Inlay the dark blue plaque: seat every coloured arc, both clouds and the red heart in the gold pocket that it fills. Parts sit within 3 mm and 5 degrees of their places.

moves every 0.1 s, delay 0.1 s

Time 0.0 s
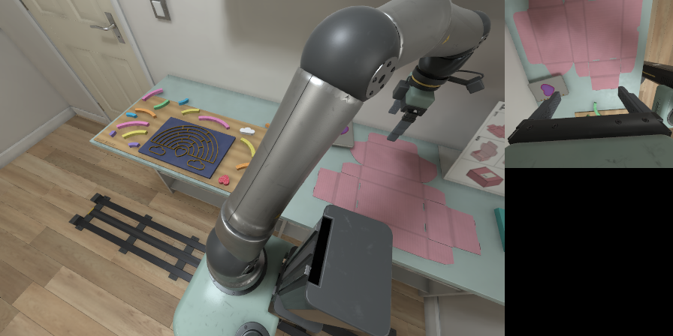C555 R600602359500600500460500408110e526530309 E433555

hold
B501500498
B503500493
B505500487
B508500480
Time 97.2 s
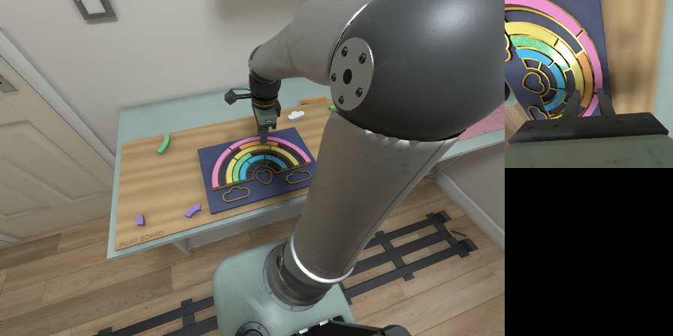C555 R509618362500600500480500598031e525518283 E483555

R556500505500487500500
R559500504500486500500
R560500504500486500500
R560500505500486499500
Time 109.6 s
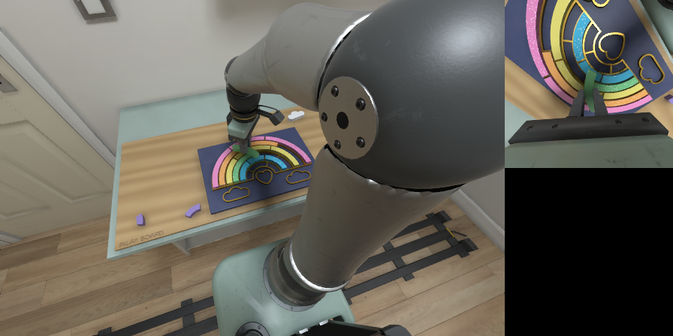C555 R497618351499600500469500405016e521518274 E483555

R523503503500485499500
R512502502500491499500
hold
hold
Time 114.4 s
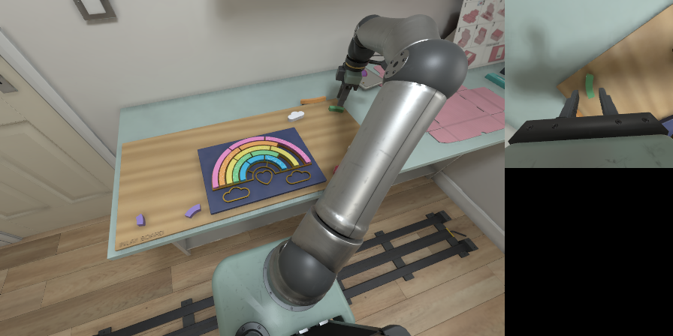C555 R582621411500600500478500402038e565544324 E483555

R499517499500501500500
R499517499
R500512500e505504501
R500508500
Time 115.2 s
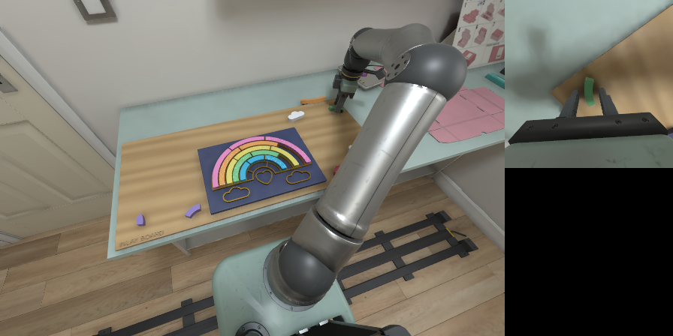C555 R582628411500600500477500403038e566546325 E483555

R500500500
hold
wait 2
R500487500
R499476499500501500500
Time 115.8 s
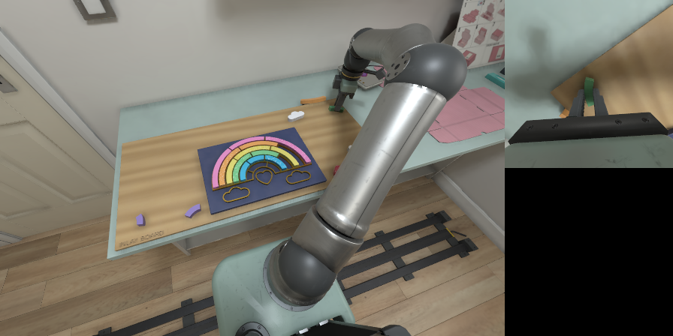C555 R582629411500600500477500403016e566546325 E483555

R492477491500508500500
R483484481500516500500
R474489469500524500500
R467493461500531500500
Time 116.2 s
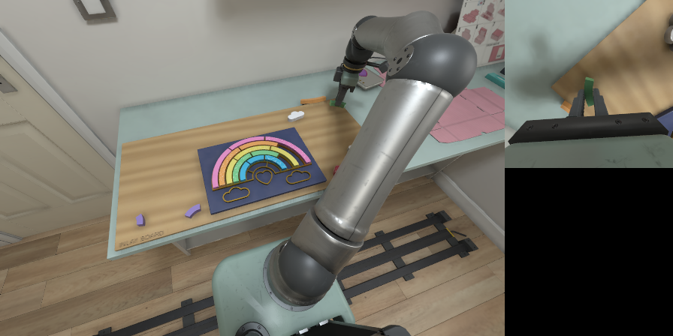C555 R578620407500600500465500406016e562540320 E483555

R462496456499532500500
R460498454499528501500
R459499452500520501500
R459500452500512500500
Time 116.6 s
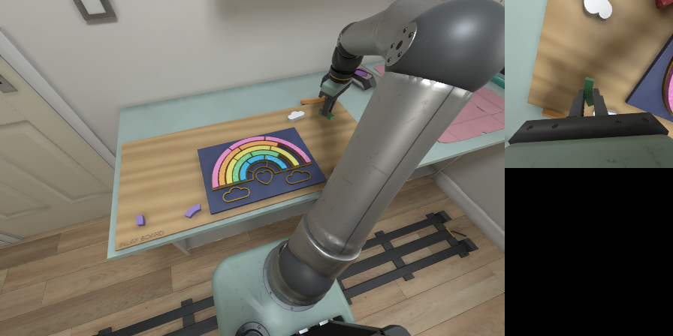C555 R562618388500600500427501432016e548527304 E483555

R459500453499505500500
R459500453
R459500453499500501500
R460501454
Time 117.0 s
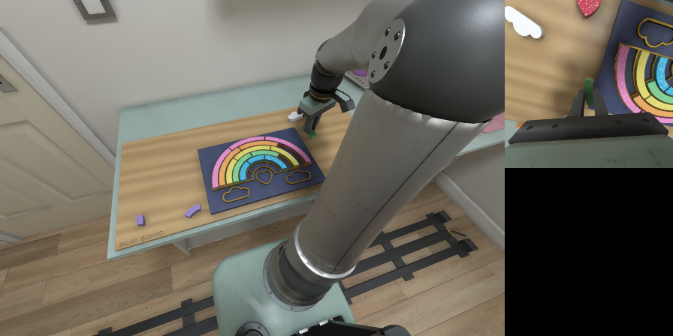C555 R544618367501600501420501440016e533519286 E483555

R464503459
R471504466
R479503477
R487503486
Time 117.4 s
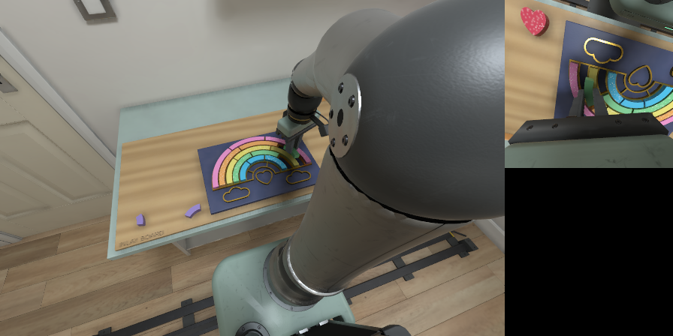C555 R528619349500600501419501441016e521518269 E483555

R494502493
R498500498
hold
hold
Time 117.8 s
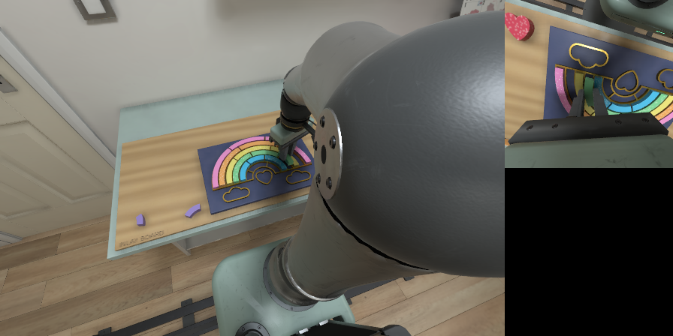C555 R524620345500600500420500440016e519518266 E483555

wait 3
R501505499
R501510497
R501510498
R500507500
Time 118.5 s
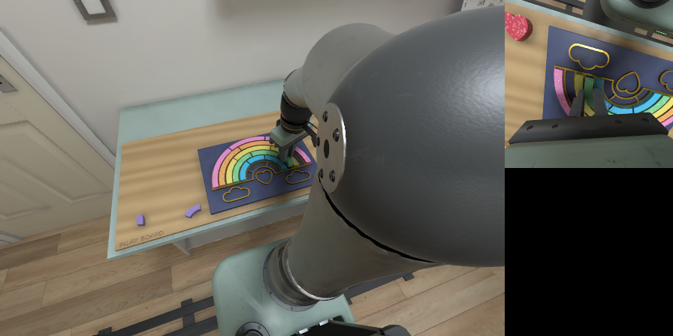C555 R525622344500600500420500440016e519518266 E483555

R500504500
hold
hold
hold
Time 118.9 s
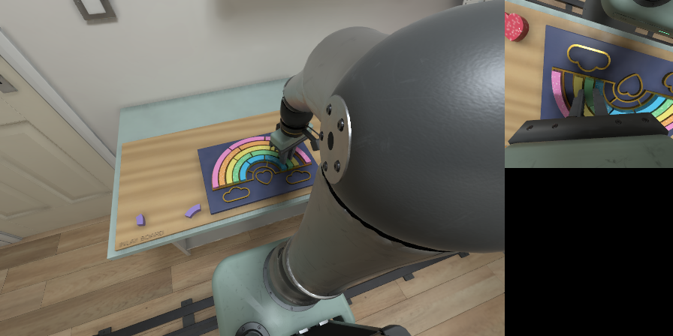C555 R525624344500600500420500440016e520518267 E483555

R500500500500500500510
R500500500500500500507
hold
hold
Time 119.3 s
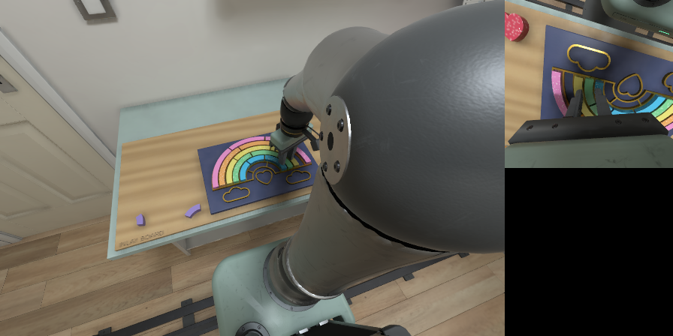C555 R525624344500600500420500440023e520518267 E483555

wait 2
R500489500e493501493
R502480500500501500515e490502489
R512485501500503500500
R526494502500505500500
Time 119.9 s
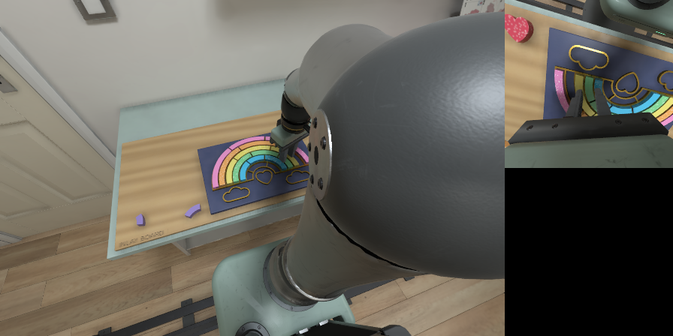C555 R525619344500600500419500441026e517518265 E483555

R541498503500508500500
R552499502500511500500
R559500503500513500500
R562500503500513499500
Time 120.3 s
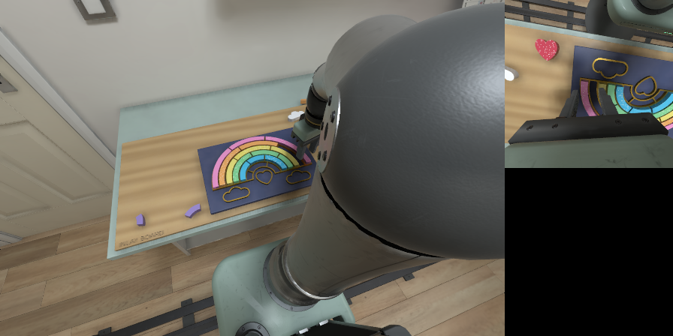C555 R542618345499600500413499451038e520518268 E483555

R563501503500513499500
R563500503500513499500
R563500504500513500500
R564500504500513500500
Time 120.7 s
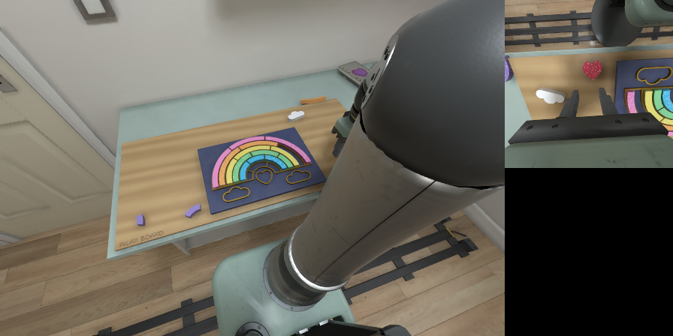C555 R570618346500600500405500470038e530518276 E483555

R564501503500513499500
R562503503500513499500
R555505503500512499500e534509516
R545506502500510499500
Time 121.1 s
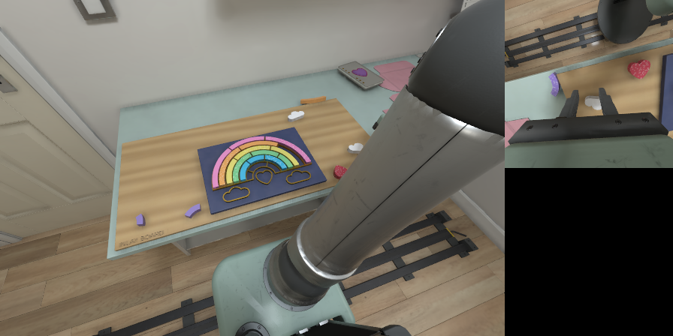C555 R598618347499600500401499489038e544521286 E483555

R531505502501507499500
R519504502500504499500
R509502501
hold
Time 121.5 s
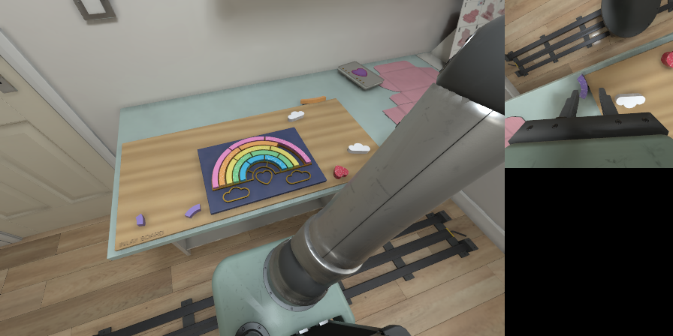C555 R613621348500600500400500501038e554524291 E483555

R500500500
hold
hold
R502504501
R503509503
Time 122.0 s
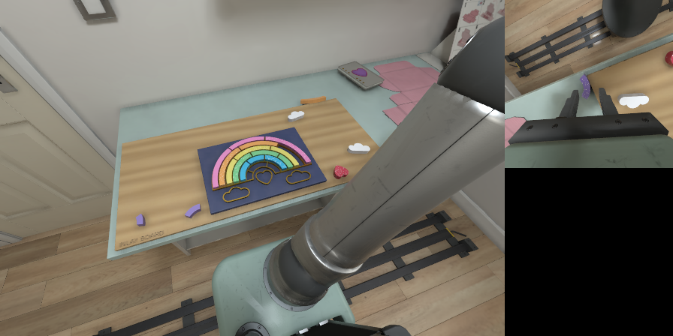C555 R614621348500600500400500501038e555524291 E483555

R504513503
R503516502
R502516501
R500514500
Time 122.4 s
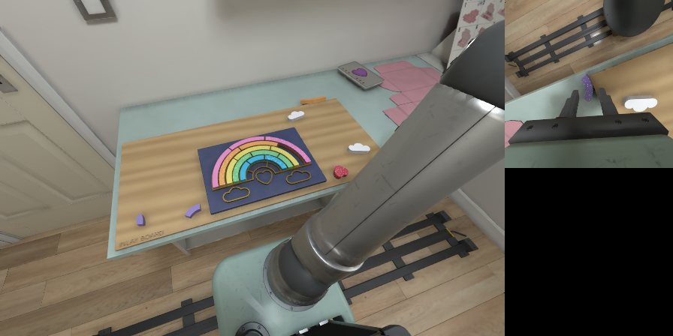C555 R615626349500600500400500501038e558526293 E483555

R500510500
R500505500
hold
R500500500
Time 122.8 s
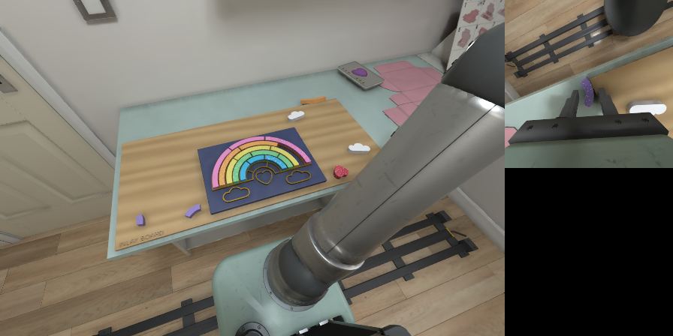C555 R615631349500600500400500501038e559527294 E483555

R500500500500500500462
hold
hold
hold
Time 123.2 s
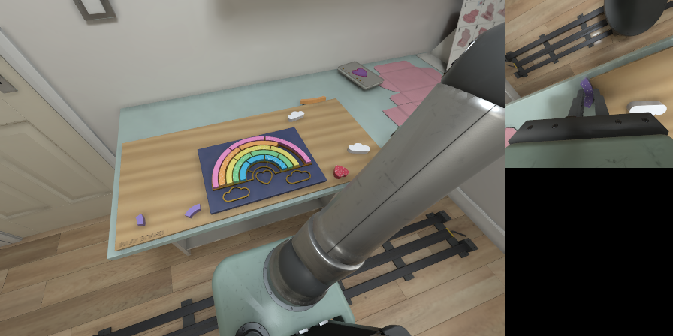C555 R615631349500600500400500501017e559527294 E483555

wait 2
R500487500
R498475500500501500500
R488474499501508500500
R476479499500517500500
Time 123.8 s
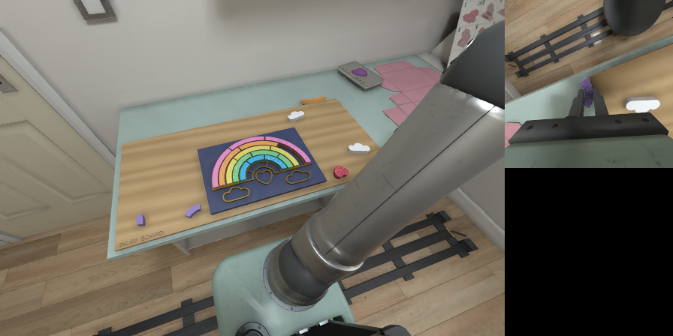C555 R615625349500600500400500501016e557525293 E483555

R462484497500527500500
R451490497500534501500
R444495496500539501500
R441499496500541501500
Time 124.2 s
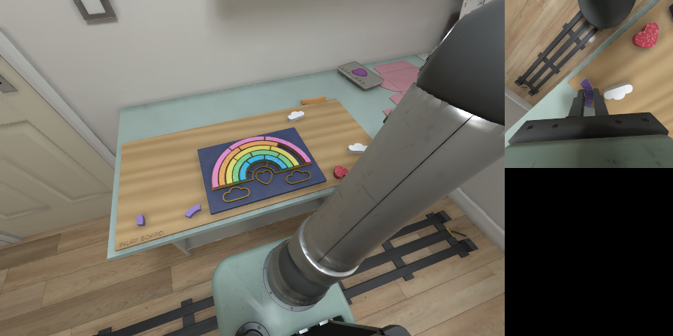C555 R599618348501600500408500539016e544521287 E483555

R440500495500537501500
R440500495500531501500
R440500496500522501500
R440500496500513501500
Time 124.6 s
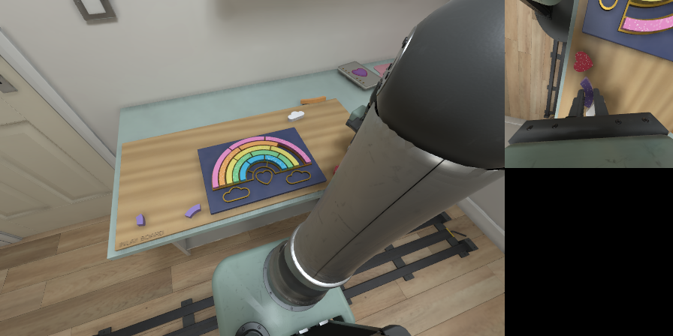C555 R573618346500600500443500582016e531518277 E483555

R440500496500506500500
R440500496
R440500496e483501484
R440500496e486502487
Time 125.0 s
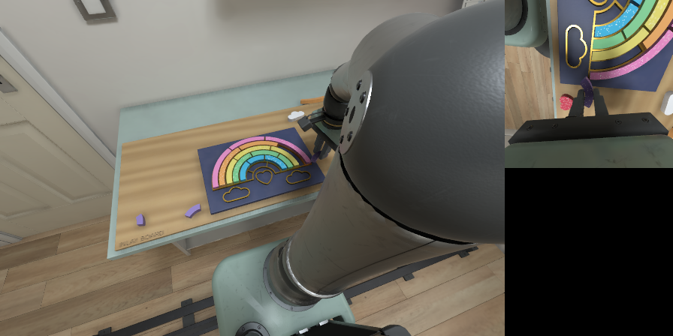C555 R546618344501600501454500589016e522518267 E483555

R440500496e491502489
R441501496e495502493
R448503497e497501498
R456504497
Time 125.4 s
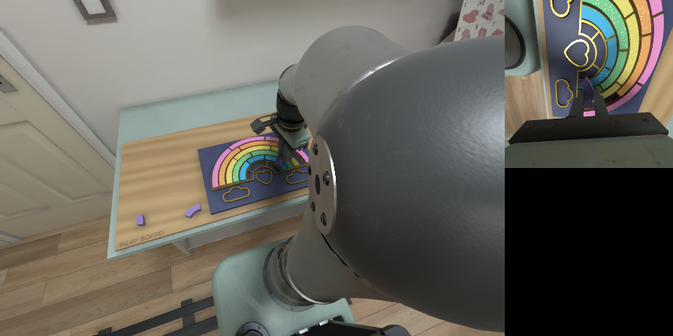C555 R519618343501600500454500589016e517518262 E483555

R469504498
R481503499
R491501500
R497500501
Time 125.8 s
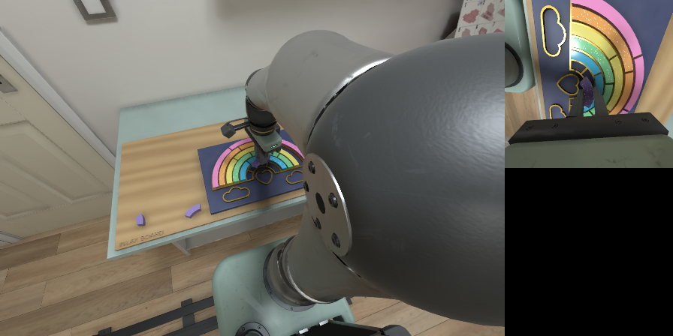C555 R505620341501600500453500588016e517518263 E483555

hold
hold
hold
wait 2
R499505498
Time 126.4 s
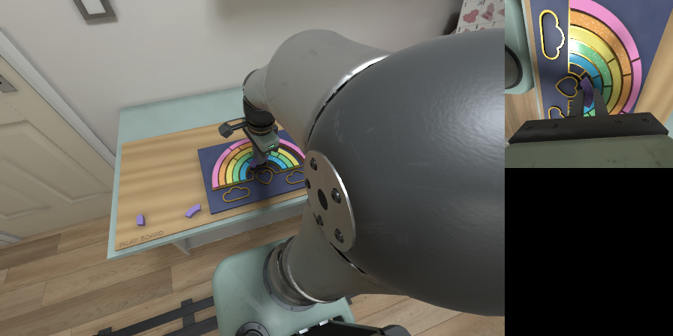C555 R504620342500600501453500588016e517518263 E483555

R497510497
R497510498500501500500
R499507500
hold
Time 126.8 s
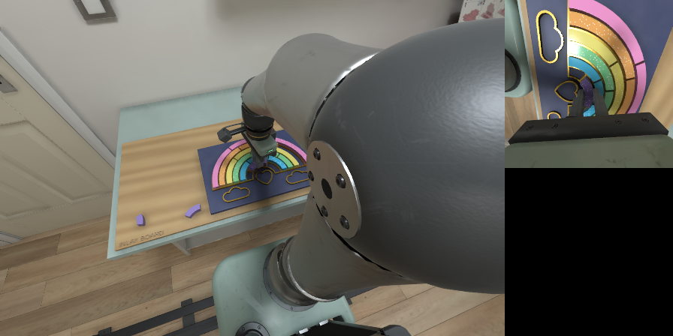C555 R503624341500600500454500589016e518518264 E483555

R500501500
hold
hold
R500500500500500500510
R500500500500500500506
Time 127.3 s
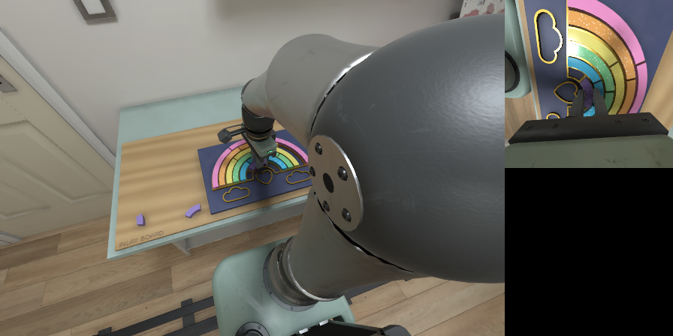C555 R503624341500600500454500589016e518518265 E483555

hold
hold
hold
hold
R500489500
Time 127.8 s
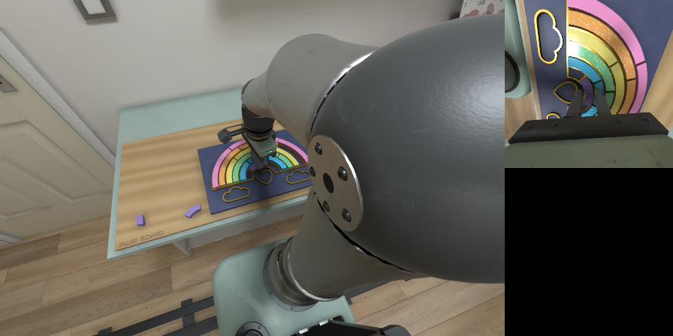C555 R503624341500600500454500589022e518518265 E483555

R502480502500500500516
R507485510500501500500
R514495521499502500500
R523498533499503500500
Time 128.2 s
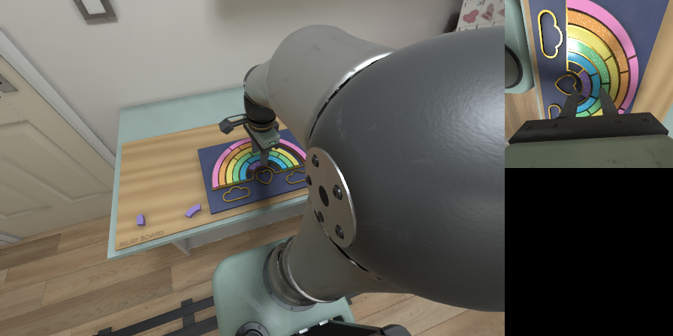C555 R505618344500600500455500589038e517518263 E483555

R530499542500504500500
R534500547500505500500
R535500550501505500500
R535500551501505500500
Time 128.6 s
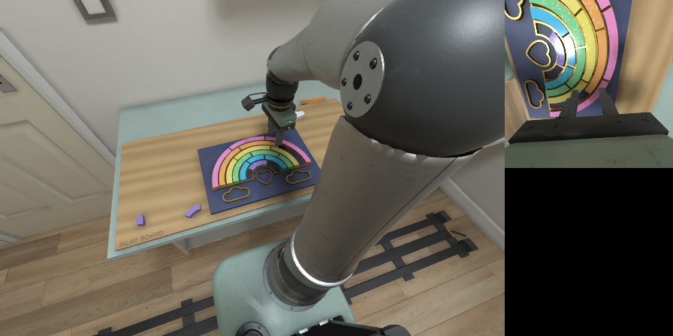C555 R519618363500600499461501592038e526518280 E483555

R536500551500505500500
R536500552500505500500
R535500551501505500500e526518541
R535500551501505499500e525521540
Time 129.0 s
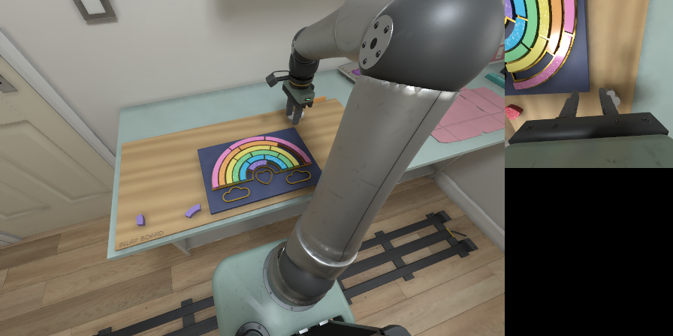C555 R535618386499600499468501595038e538523300 E483555

R536501551501505499500
R535502551501505500500
R534502550501505500500
R530504545500504500500
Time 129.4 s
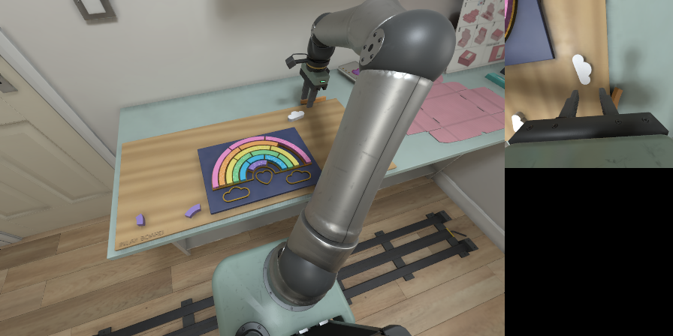C555 R551618408500600500476500597038e548534319 E483555

R525506537500503500500
R518506526501502499500
R510504516501502499500
R504502508
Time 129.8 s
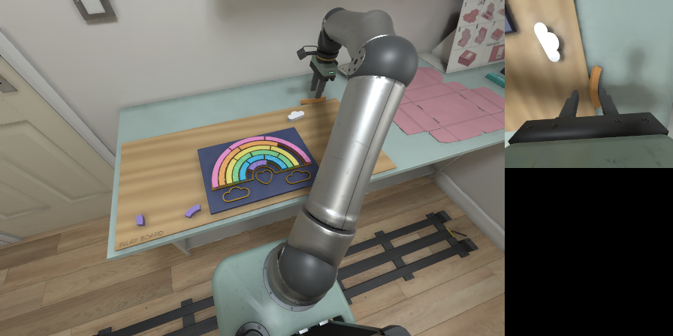C555 R561620423500600500480500598038e553547333 E483555

hold
hold
hold
hold
R500500502495500498500
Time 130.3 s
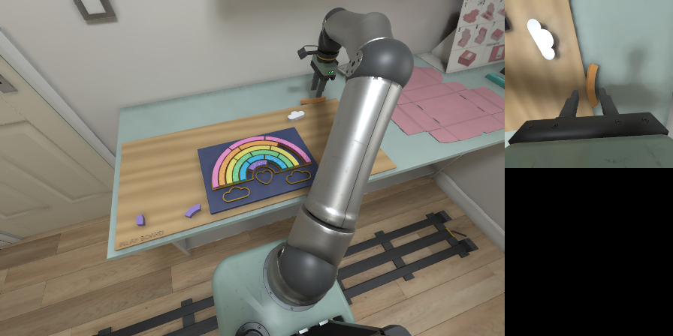C555 R562621424500600500481500598038e553548335 E483555

R501501505490501496500
R500503508486501495500
R501502508484501494500
R500503507487501495500
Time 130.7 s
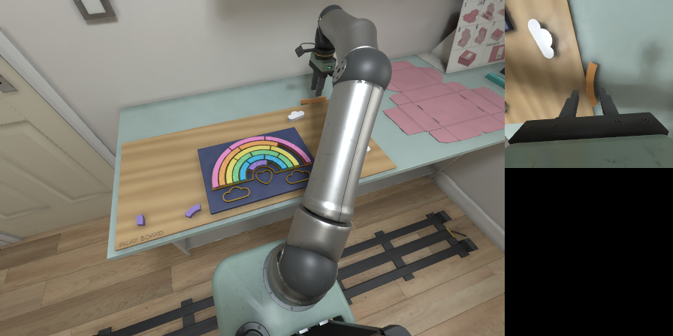C555 R562621426505599487483514597038e550558344 E483555

R499502504492501497500
R500500501496501498500
hold
hold
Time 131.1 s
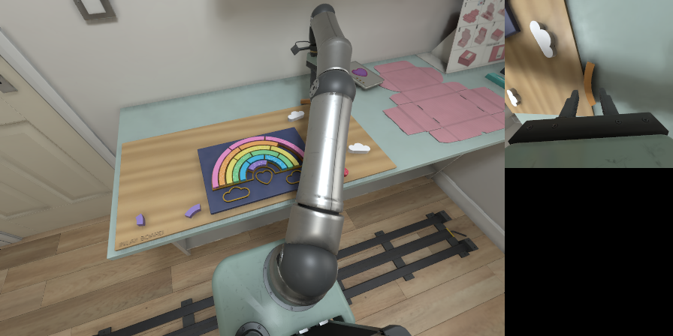C555 R562622428509596473485528595038e546573354 E483555

hold
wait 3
R500508497499501501500
R500516494498501501500
R500516494498501500500
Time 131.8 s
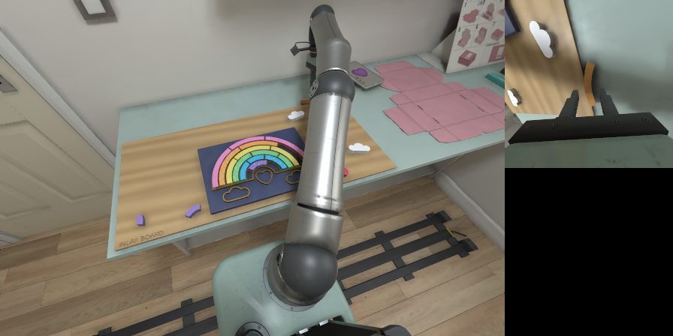C555 R562623427509596472486529595038e546573354 E483555

R500512495499501500500
R500508498
R500504499
hold
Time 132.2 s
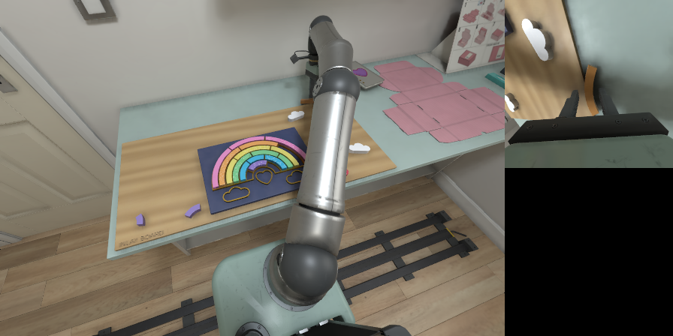C555 R562629425508595470487531594038e547571353 E483555

hold
R500500500500500500462
hold
hold
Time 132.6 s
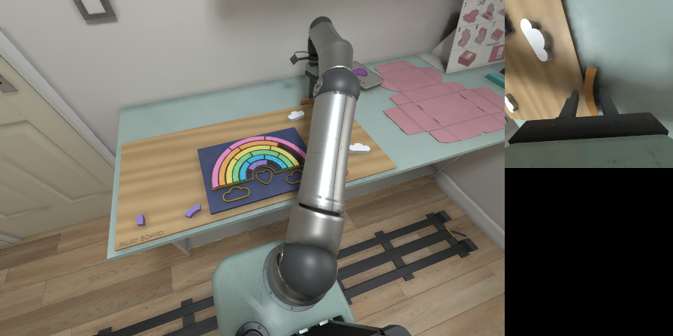C555 R562629425508595470487531594034e547571353 E483555

hold
hold
hold
R500487500
R500475499500499500500
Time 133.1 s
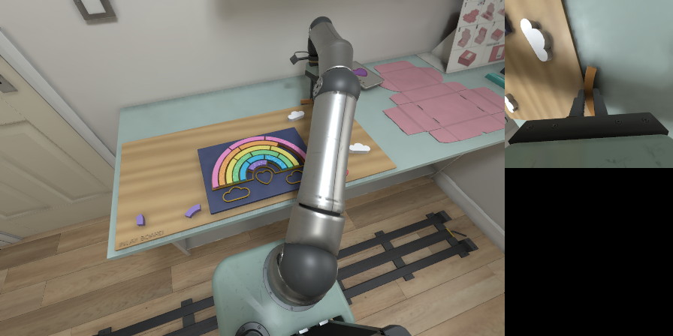C555 R562629425508595470487531594015e547571353 E483555

R496476490500492503500e504480488
R491483480501483506500e509461474
R487487468502474509500e510448461
R482492459502467511500e510446453
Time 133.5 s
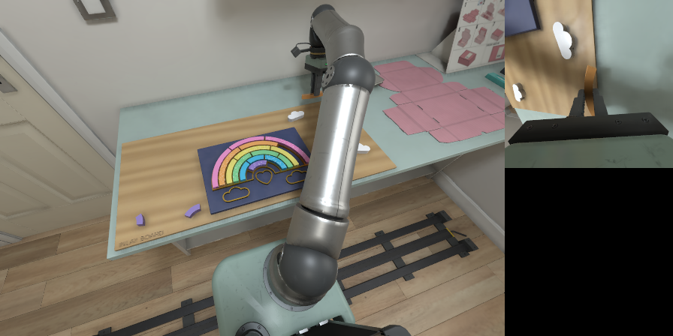C555 R560619419508596473467528590015e549561347 E483555

R480495453502462512500
R478498450502458512500
R477500448503457511500
R478500448503457511500
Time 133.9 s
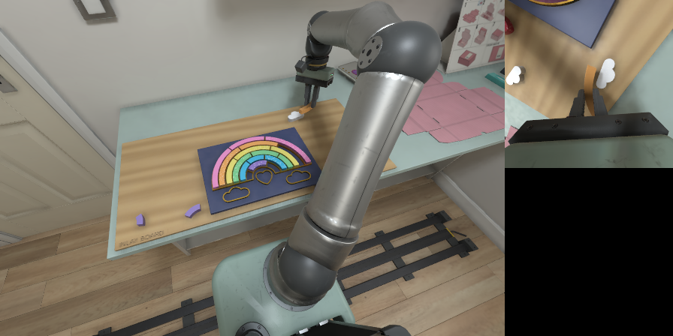C555 R550618398505598481418515555015e552539325 E483555

R478500448503457510500e494471448
R478500449504457509500e487474447
R478500448505456507500e475476446
R478501449505456506500
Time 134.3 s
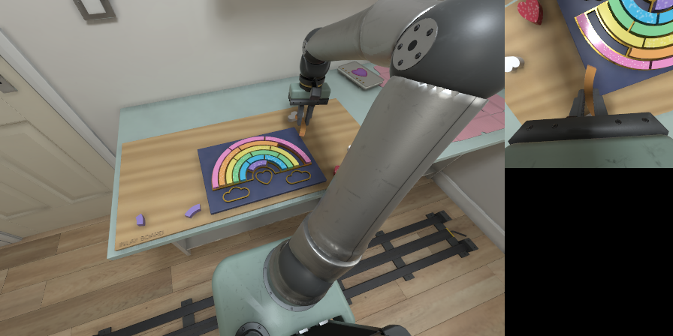C555 R540618375501600490400501492015e547525301 E483555

R480502455504461505500
R483503463504468504500
R488503473503476503500
R493503483502485501500
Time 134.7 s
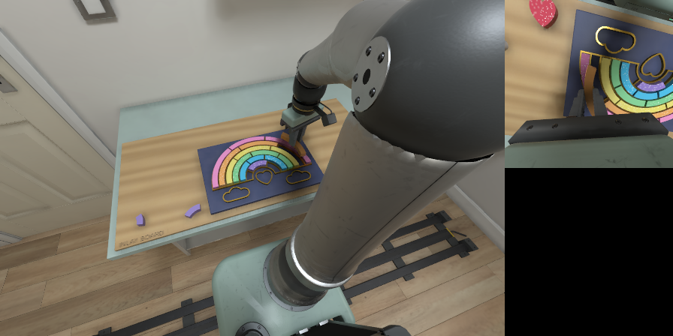C555 R532619356499600498420498441015e528518280 E483555

R497502493500493500500
hold
R500499500
hold
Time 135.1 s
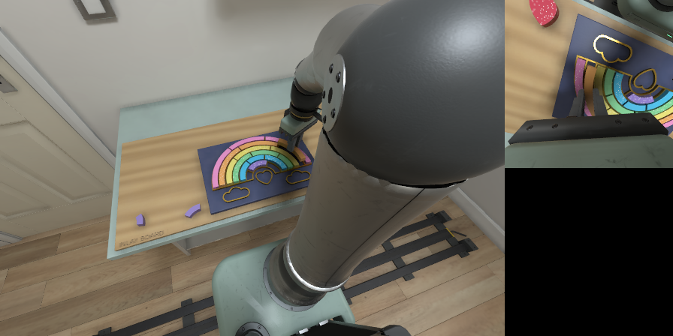C555 R531620353498600498426498433015e522518275 E483555

R500500500
hold
hold
R501506498500500501500
R502511497499500502500
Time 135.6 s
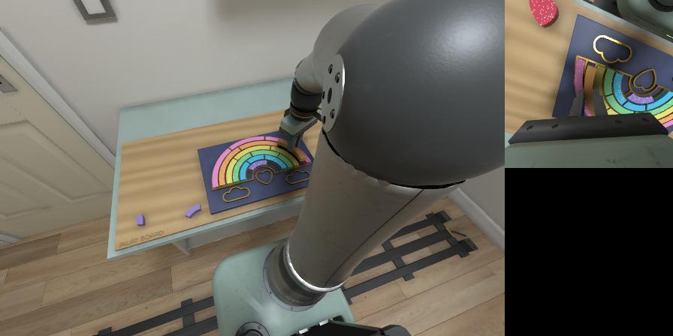C555 R531620353498600498426498433015e522518275 E483555

R502509497499500502500
R501505499
R500502500
hold
